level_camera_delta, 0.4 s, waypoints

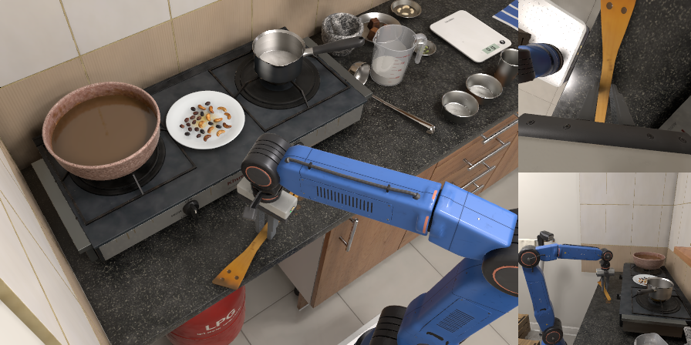R 21 1091 636, 0 100 0, -83 0 56, 22. Camera 1954, 0 80 60, 100 0 0

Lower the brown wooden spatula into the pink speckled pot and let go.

R509500487500521500478
